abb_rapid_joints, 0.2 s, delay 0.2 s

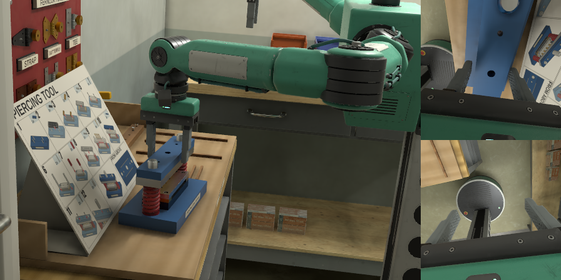R joints 119 51 -86 124 -60 101 -104, 409 -202 341, 0 1 -100, 0 -100 -1, 110. L joints 113 79 -114 107 -86 87 -68, 502 487 139, 0 0 -100, 100 -9 0, 62. Torso joints 615. Base. Camera 253 1670 566, 13 -94 -31, -99 -16 6
T_ROB_R: MoveAbsJ [119.4,51.3,-86.1,123.5,-59.6,101.0,-104.0], vmax, fine, tool0;
T_ROB_R: g_MoveTo 110.0;
T_ROB_L: MoveAbsJ [112.6,78.8,-113.7,107.1,-86.3,87.2,-68.0], vmax, fine, tool0;
T_ROB_L: g_MoveTo 61.8;
Set_torso [615.5];
Set_base [0.0,0.0,0.0];

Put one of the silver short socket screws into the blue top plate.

T_ROB_L: MoveAbsJ [113.1,78.8,-113.2,107.0,-85.9,88.1,-68.1], vmax, fine, tool0;
